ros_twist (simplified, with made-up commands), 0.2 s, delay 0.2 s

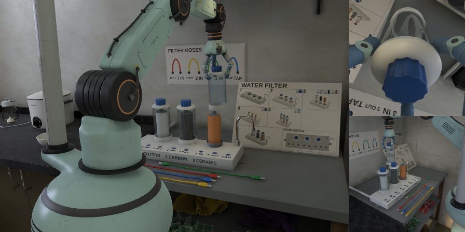R 631 174 317, 3 -1 -100, -31 95 -2, 72, tips 0 -44 146, 37 22 146, -39 24 146. Base. Camera -372 -605 495, 66 70 -27, 71 -70 -6

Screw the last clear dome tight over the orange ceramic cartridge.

twist: {linear: {x: -0.180, y: -0.101, z: 0.051}, angular: {x: 0.01, y: 0.03, z: 0.64}}
gripper: {position: 0.057}
thumb: {thumb_x: 0.000, thumb_y: 0.000, thumb_z: 0.000}
index: {index_x: 0.000, index_y: 0.000, index_z: 0.000}
middle: {middle_x: 0.000, middle_y: 0.000, middle_z: 0.000}
cmd_vel: {linear: {x: 0.000, y: 0.000}, angular: {z: 0.00}}
